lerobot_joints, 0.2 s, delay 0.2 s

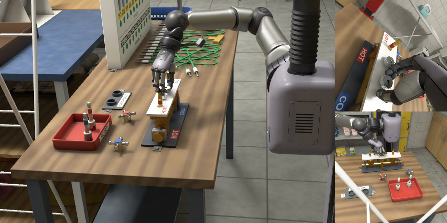R joints 141 72 54 113 -53 -65 -32, 423 -172 910, -1 -1 -100, 40 92 -1, 31, tips 12 17 104, 20 61 105, 5 61 105, -8 34 55. Torso joints 595. Base. Camera 168 1147 1495, 17 -88 -44, -99 -16 -6
{"j1.pos": 141.4, "j2.pos": 71.7, "j3.pos": 54.1, "j4.pos": 112.9, "j5.pos": -52.6, "j6.pos": -65.4, "j7.pos": -32.0, "grip.pos": 39, "thumb_x.pos": 12.5, "thumb_y.pos": 17.4, "thumb_z.pos": 104.3, "index_x.pos": 20.0, "index_y.pos": 61.1, "index_z.pos": 105.3, "middle_x.pos": 4.7, "middle_y.pos": 61.0, "middle_z.pos": 105.0, "ring_x.pos": -8.2, "ring_y.pos": 33.7, "ring_z.pos": 55.1, "t1.pos": 594.7, "forward.pos": 0.0, "left.pos": 0.0, "turn_left.pos": 0.0}

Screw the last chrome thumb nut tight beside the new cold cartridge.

{"j1.pos": 125.5, "j2.pos": 52.6, "j3.pos": 62.3, "j4.pos": 89.1, "j5.pos": -32.5, "j6.pos": -96.5, "j7.pos": -94.9, "grip.pos": 39, "thumb_x.pos": 12.5, "thumb_y.pos": 17.1, "thumb_z.pos": 104.3, "index_x.pos": 20.1, "index_y.pos": 61.1, "index_z.pos": 105.3, "middle_x.pos": 5.0, "middle_y.pos": 61.5, "middle_z.pos": 105.3, "ring_x.pos": -8.2, "ring_y.pos": 33.8, "ring_z.pos": 54.7, "t1.pos": 594.2, "forward.pos": -0.1, "left.pos": -0.1, "turn_left.pos": 0.0}
